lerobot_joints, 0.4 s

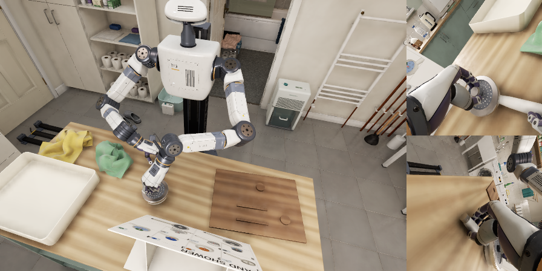R joints 42 32 -51 102 82 -65 -72, 500 -22 17, 35 25 -91, -40 91 10, 21, tips 15 28 124, 21 64 125, 4 64 125, -13 60 122, -27 61 109. L joints 65 23 -65 87 48 -69 28, 642 31 66, 1 0 -100, -88 48 -1, 21, tips 15 -27 124, 24 -61 125, 6 -65 125, -10 -43 56, -22 -42 51. Torso joints 630. Base. Camera 1016 312 845, -67 -15 -73, -25 97 4
{"right_j1.pos": 42.5, "right_j2.pos": 32.4, "right_j3.pos": -50.8, "right_j4.pos": 102.5, "right_j5.pos": 81.8, "right_j6.pos": -65.3, "right_j7.pos": -72.2, "right_grip.pos": 22, "right_thumb_x.pos": 15.3, "right_thumb_y.pos": 27.8, "right_thumb_z.pos": 124.2, "right_index_x.pos": 20.8, "right_index_y.pos": 63.9, "right_index_z.pos": 125.4, "right_middle_x.pos": 3.6, "right_middle_y.pos": 64.3, "right_middle_z.pos": 125.3, "right_ring_x.pos": -12.7, "right_ring_y.pos": 59.7, "right_ring_z.pos": 121.6, "right_little_x.pos": -27.2, "right_little_y.pos": 60.7, "right_little_z.pos": 109.0, "left_j1.pos": 64.5, "left_j2.pos": 23.3, "left_j3.pos": -64.5, "left_j4.pos": 86.6, "left_j5.pos": 48.3, "left_j6.pos": -68.7, "left_j7.pos": 28.3, "left_grip.pos": 22, "left_thumb_x.pos": 15.0, "left_thumb_y.pos": -26.5, "left_thumb_z.pos": 124.3, "left_index_x.pos": 24.0, "left_index_y.pos": -60.6, "left_index_z.pos": 125.3, "left_middle_x.pos": 6.0, "left_middle_y.pos": -64.7, "left_middle_z.pos": 124.7, "left_ring_x.pos": -10.0, "left_ring_y.pos": -43.2, "left_ring_z.pos": 55.8, "left_little_x.pos": -21.9, "left_little_y.pos": -41.7, "left_little_z.pos": 50.7, "t1.pos": 630.1, "forward.pos": 0.0, "left.pos": 0.0, "turn_left.pos": 0.0}

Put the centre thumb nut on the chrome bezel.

{"right_j1.pos": 42.5, "right_j2.pos": 32.4, "right_j3.pos": -50.8, "right_j4.pos": 102.4, "right_j5.pos": 81.9, "right_j6.pos": -65.3, "right_j7.pos": -72.1, "right_grip.pos": 7, "right_thumb_x.pos": 16.4, "right_thumb_y.pos": 44.6, "right_thumb_z.pos": 119.3, "right_index_x.pos": 20.3, "right_index_y.pos": 55.8, "right_index_z.pos": 122.9, "right_middle_x.pos": 3.9, "right_middle_y.pos": 58.8, "right_middle_z.pos": 123.2, "right_ring_x.pos": -12.4, "right_ring_y.pos": 58.5, "right_ring_z.pos": 121.0, "right_little_x.pos": -27.3, "right_little_y.pos": 60.7, "right_little_z.pos": 109.0, "left_j1.pos": 65.2, "left_j2.pos": 23.9, "left_j3.pos": -64.6, "left_j4.pos": 83.6, "left_j5.pos": 56.7, "left_j6.pos": -65.3, "left_j7.pos": 14.6, "left_grip.pos": 6, "left_thumb_x.pos": 17.0, "left_thumb_y.pos": -47.6, "left_thumb_z.pos": 117.2, "left_index_x.pos": 22.0, "left_index_y.pos": -51.0, "left_index_z.pos": 121.3, "left_middle_x.pos": 6.0, "left_middle_y.pos": -54.7, "left_middle_z.pos": 120.7, "left_ring_x.pos": -10.4, "left_ring_y.pos": -42.8, "left_ring_z.pos": 55.8, "left_little_x.pos": -21.4, "left_little_y.pos": -41.5, "left_little_z.pos": 51.0, "t1.pos": 629.8, "forward.pos": 0.0, "left.pos": 0.2, "turn_left.pos": 0.0}
